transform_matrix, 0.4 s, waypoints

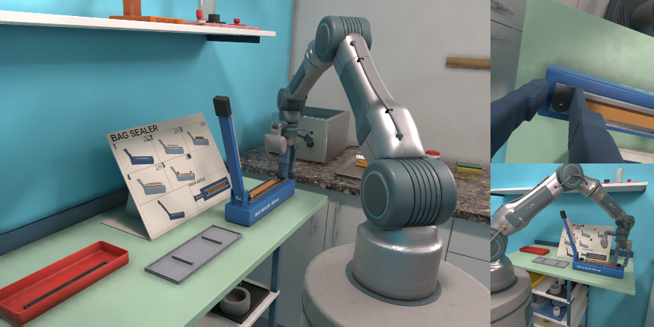R 650 145 83, -5 4 -100, -85 52 6, 33. Base. Camera -636 306 514, 96 -2 -30, -1 -100 4
matrix: -0.523 -0.851 -0.047 0.650 -0.852 0.522 0.037 0.145 -0.007 0.059 -0.998 0.083; gripper: 0.033
base: 0.000 0.000 0.000

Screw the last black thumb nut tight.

matrix: -0.522 -0.852 -0.046 0.664 -0.853 0.521 0.035 0.166 -0.006 0.058 -0.998 0.082
